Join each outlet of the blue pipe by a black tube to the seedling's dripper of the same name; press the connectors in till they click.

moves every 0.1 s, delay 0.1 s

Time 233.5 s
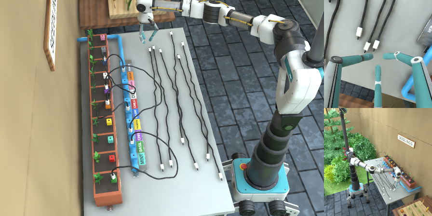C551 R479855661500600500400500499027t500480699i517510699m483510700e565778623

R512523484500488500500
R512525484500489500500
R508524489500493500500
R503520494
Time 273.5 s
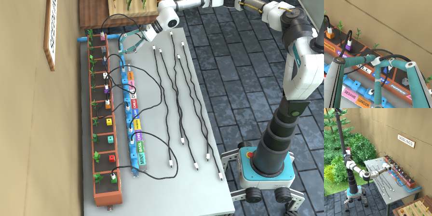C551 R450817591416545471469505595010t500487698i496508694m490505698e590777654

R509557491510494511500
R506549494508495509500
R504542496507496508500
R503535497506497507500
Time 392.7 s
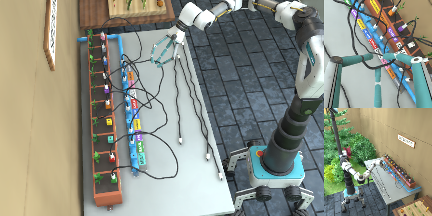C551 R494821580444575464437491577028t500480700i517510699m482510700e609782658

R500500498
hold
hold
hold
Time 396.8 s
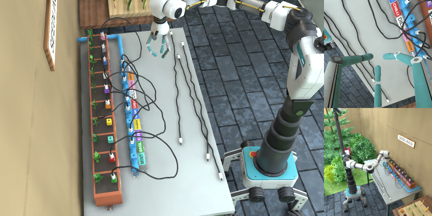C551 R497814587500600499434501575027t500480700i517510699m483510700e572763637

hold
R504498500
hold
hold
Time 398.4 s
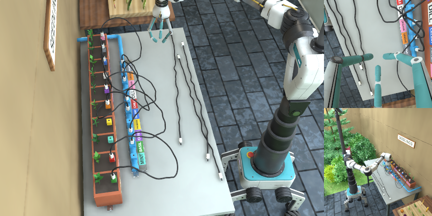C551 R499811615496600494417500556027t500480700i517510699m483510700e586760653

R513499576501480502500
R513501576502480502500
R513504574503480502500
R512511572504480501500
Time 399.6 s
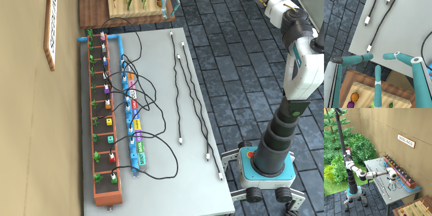C551 R509831687498600497400498493027t500480700i517510699m483510700e600765663

R502547510502494499500
R502535503
R502523500
R502511498
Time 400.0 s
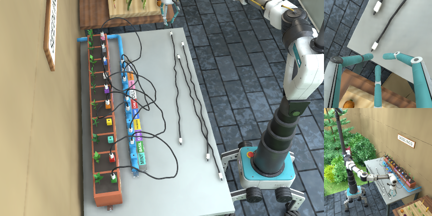C551 R510851695500600499402500482027t500480700i517510699m483510700e597771660

R502504498
hold
hold
hold
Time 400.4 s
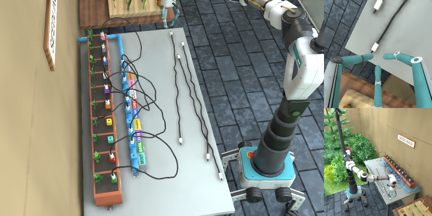C551 R511855695500600500402500482027t500480700i517510699m483510700e597773660

R504504497
R507512496500501500500
R510522494500503500500
R512527493
R510527494500503500500
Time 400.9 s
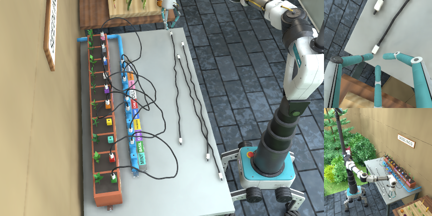C551 R512859694500600500401500484027t500480700i517510699m483510700e599774661

R507524496
R503518497
R502513497
R502506498
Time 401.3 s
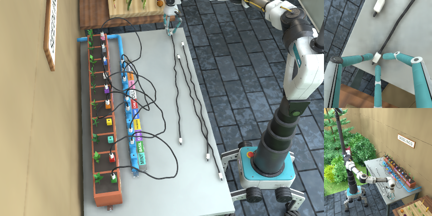C551 R514868693500600500401500486027t500480700i517510699m483510700e600777661

hold
hold
Rt500505500i496497500m504498500
R502499499
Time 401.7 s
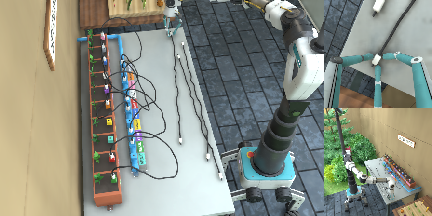C551 R514869693500600500401500486027t500480700i517510699m483510699e600778661

Rt500505500i496498500m504498500
Rt500501500i501500500m504497500
Rt500506498i493496498m507495498
R501499498502500501500t500519493i477486490m522486490
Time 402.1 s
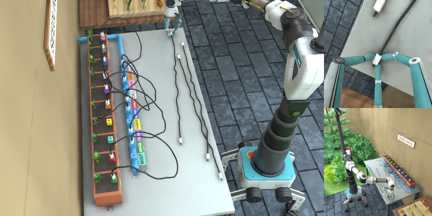C551 R515869693500600500401500486019t500484700i514509699m487508700e600778661

R502500497508499501500t500532486i464478480m536478480
R502500495515497502500t500528488i478482487m527481485
R502501493519493502500t500525489i479483488m522483487
R502501493521490501500t500525490m523482487
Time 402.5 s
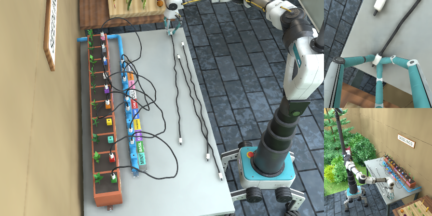C551 R515870693499599511401500484007t500486698i503507696m496507697e603778663

R502502493522486500500t500528489i475479485m527480484
R502503493522483498500t500531486i471477481m531477480
R502504493523479495500t500533486i469476480m533476479e499505498
R502505494523476492500t500533485e497505497
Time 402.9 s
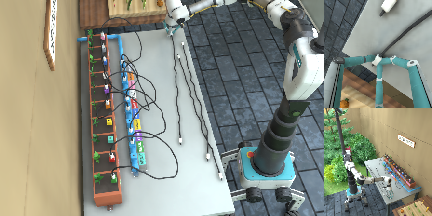C551 R515870692495593536405507468007t500487698i502508696m495507697e608778665

R501505494524473488500
R501505494524471484500
R502506495525468479500i472476481
R502507496524469477500
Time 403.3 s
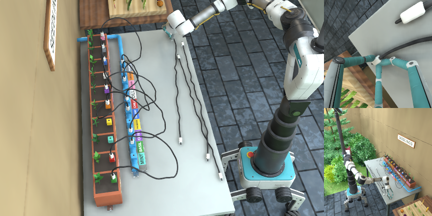C551 R514870692492580559423533445008t500487698i498508694m493506697e606780664

R502504498518478482500i476477483
R503499500510489490500i481478485m540480477
R503489501t500532486i484479487m542482477
R503479501
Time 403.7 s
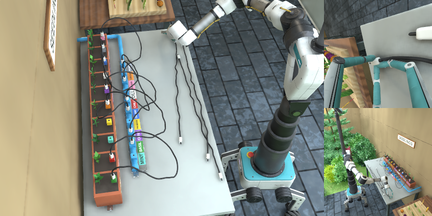C551 R514870691490570571446556437011t500487698i493506693m488503698e603782661

R501469501i480478484
R501467500
R501475499
R501486498500500500500m542482476
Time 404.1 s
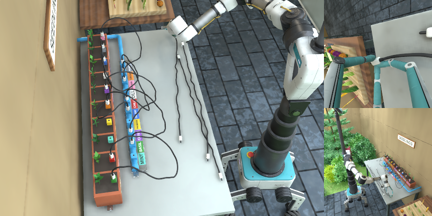C551 R515862692490569571446557437010t500487698i493507693m489504698e605779663

hold
hold
hold
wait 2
Rt499531487m543483476
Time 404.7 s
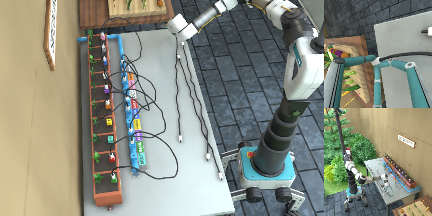C551 R515859692490569571446557437010t500487698i493507693m489504698e606778664

R501498499
R500494496498501501500
R498487493495503503500e499493501
R495475487491507505500e498489501
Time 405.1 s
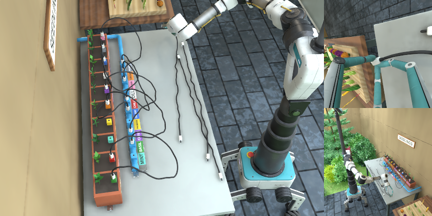C551 R514858691490570570446556437010t500487698i494507693m489505698e606778664

R493465481487510507500e499486502
R490455475483513509500t499530487m544483475e496485501
R489449471480515511500e496484501
R488445469479517511500e495482500
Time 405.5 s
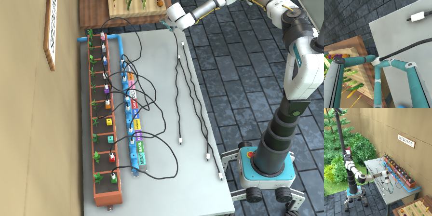C551 R512846684492580559433540437010t500487698i494508693m490505698e606774664

R489445467478517511500
R487449465478517512500
R484455462478517512500
R481465458478517512500
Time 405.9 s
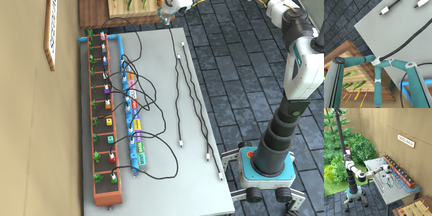C551 R507829671489592538417513446010t500487698i494508693m490505698e604767665

R478474454478517512500
R476483451478517511500t499530487m544484474
R474487449478517512500
R473490447478516512500t499531487m539478478e491501495
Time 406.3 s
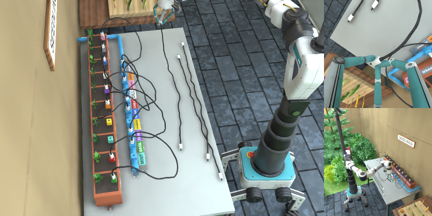C551 R498821653482597515407488464010t500488698i495508693m490506698e601766663

R474491447478516512500t499530487
R474492446478516512500t499530487m539479477
R474492446478517512500t499531487
R474493446478517512500t499530487
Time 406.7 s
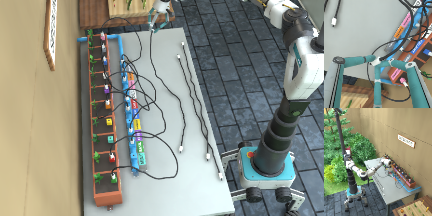C551 R487818633469595495406468489010t500487698i494507693m489505698e598767661

R474493446478517512500t499530487
R473495447478517512500
R471498449478517513500e497515496
R468504452477517513500e496518495
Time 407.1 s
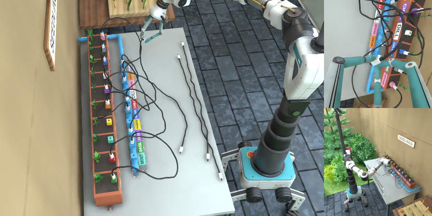C551 R476815614453586479412456519010t500487698i494507693m489505698e596771659

R464511456477516513500e494523492
R461519460478516513500t499530487m541480476
R458523464478516513500
R458524466479516512500
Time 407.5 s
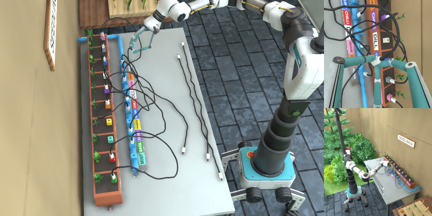C551 R462819598436570469426454548010t500487698i494507693m489505698e593778656

R458522468481515511500
R460518472485512509500
R462515476489509507500
R465509481492506505500t499530488
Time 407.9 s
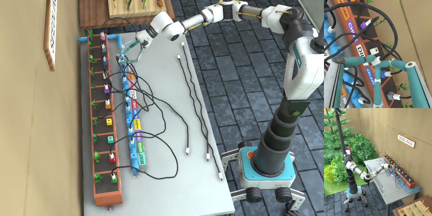C551 R446826587423555467441459569010t500487698i494507693m489505698e587792647

R467506484495504503500
R471502487497503503500e479503475
R475501489e481499478
R482501492
